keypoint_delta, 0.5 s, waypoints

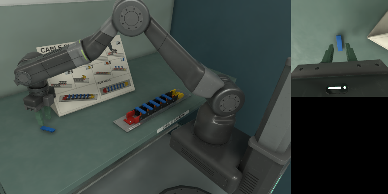R -348 539 679, 0 100 0, 27 0 96, 32. Base. Camera 593, 4 52 86, 100 -8 0

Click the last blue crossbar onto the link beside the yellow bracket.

R501538499501501499500501500 B500500500
